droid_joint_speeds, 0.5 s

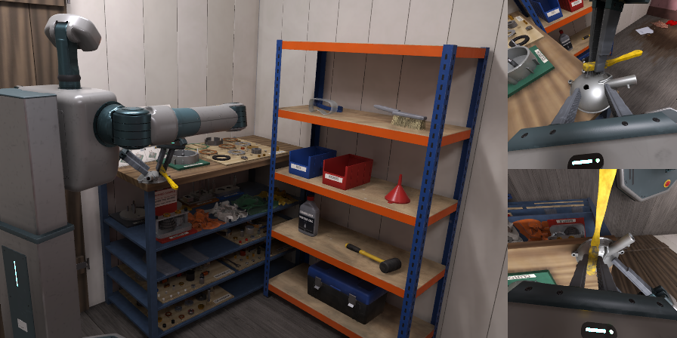R joints 89 14 -99 95 -89 57 17, 585 120 921, 3 41 -91, -89 42 16, 21. L joints 89 64 -117 128 -138 23 38, 555 188 905, 47 -60 -65, -79 -62 0, 58. Torso joints 708. Base. Camera -823 -1152 1470, 84 47 -28, 50 -86 4

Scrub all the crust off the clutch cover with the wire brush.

[0.02, 0.00, -0.01, 0.04, -0.01, -0.01, 0.05, 1.00, 0.01, 0.00, 0.00, 0.00, 0.01, 0.00, 0.00, 0.55, -0.003, 0.000, 0.000, 0.000]
